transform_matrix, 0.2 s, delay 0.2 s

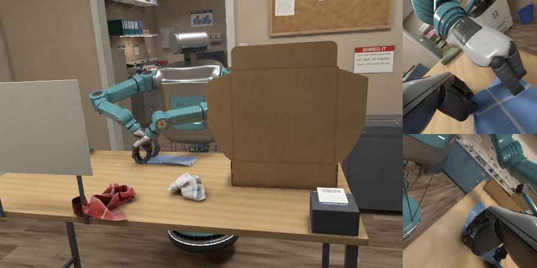R 433 -111 12, 0 5 -100, -3 100 5, 0, tips 17 43 120, 20 56 122, 5 60 122. L 530 -108 13, -1 1 -100, -10 99 1, 2, tips 16 -42 121, 21 -58 123, 4 -60 123. Base. Camera 1883 567 536, -93 -27 -27, -26 96 -7
right matrix: -1.000 -0.026 0.003 0.433 -0.026 0.998 0.050 -0.111 -0.005 0.050 -0.999 0.012; gripper: 0.000; thumb: 0.017 0.043 0.120; index: 0.020 0.056 0.122; middle: 0.005 0.060 0.122
left matrix: -0.995 -0.102 -0.006 0.530 -0.102 0.995 0.010 -0.108 0.005 0.011 -1.000 0.013; gripper: 0.002; thumb: 0.016 -0.042 0.121; index: 0.021 -0.058 0.123; middle: 0.004 -0.060 0.123
base: 0.000 0.000 0.000

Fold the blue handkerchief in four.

right matrix: -1.000 -0.025 -0.001 0.432 -0.025 0.997 0.068 -0.108 -0.001 0.068 -0.998 0.007; thumb: 0.017 0.048 0.119; index: 0.020 0.049 0.122; middle: 0.005 0.055 0.123
left matrix: -0.994 -0.109 -0.005 0.530 -0.109 0.994 0.024 -0.101 0.003 0.024 -1.000 0.008; gripper: 0.000; thumb: 0.016 -0.044 0.121; index: 0.021 -0.053 0.123; middle: 0.004 -0.057 0.124
